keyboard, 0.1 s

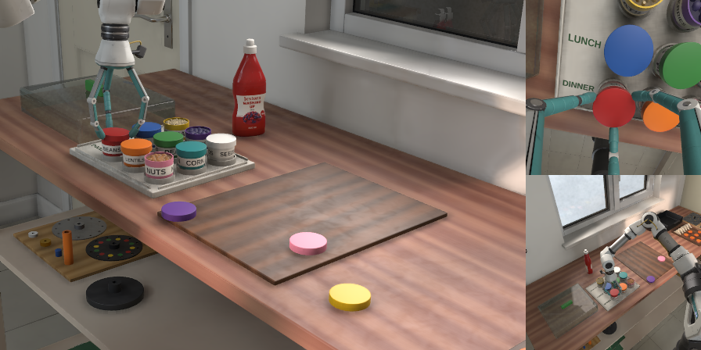R -315 597 1736, -4 99 -10, 42 -7 -90, 61, tips 0 -36 199, 33 19 200, -32 19 199. Base. Camera 1603, 1 37 93, 100 -2 0

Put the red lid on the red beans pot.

> f2 i1 x15
